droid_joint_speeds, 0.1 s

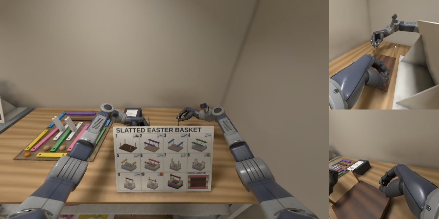R joints 18 59 -34 34 90 -59 -16, 703 -93 111, -11 78 -61, 97 22 10, 0, tips 15 38 124, 24 53 126, 6 52 124, -10 40 59, -21 40 53. L joints 22 61 -41 37 95 -91 -40, 574 105 111, -47 -48 -74, -59 80 -14, 0, tips 16 -39 124, 24 -53 125, 7 -53 125, -10 -40 58, -21 -40 52. Torso joints 577. Base. Head 0 37. Camera 123 0 632, 79 0 -61, 0 -100 0

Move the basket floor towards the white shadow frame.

[0.00, 0.00, 0.00, 0.00, 0.00, 0.00, 0.00, 1.00, 0.000, 0.000, 0.000, 0.000, 0.000, 0.000, 0.000, 0.000, 0.000, 0.000, 0.000, 0.000, 0.000, 0.000, 0.000, 0.00, 0.00, 0.00, 0.00, 0.00, 0.00, 0.00, 1.00, 0.000, 0.000, 0.000, 0.000, 0.000, 0.000, 0.000, 0.000, 0.000, 0.000, 0.000, 0.000, 0.000, 0.000, 0.000, 0.000, 0.000, 0.000, 0.00, 0.00, 0.00]
